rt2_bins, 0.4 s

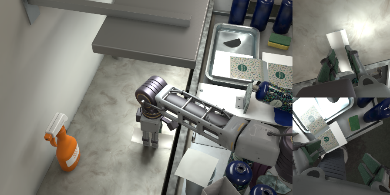R 508 4 296, 0 0 -100, 0 -100 0, 112. L 431 776 119, 1 -1 -100, 70 -71 2, 34. Camera -78 1088 1032, 56 -32 -76, -51 -86 -1

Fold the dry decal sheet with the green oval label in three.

0 128 128 128 128 128 128 0 143 144 128 128 128 128 178
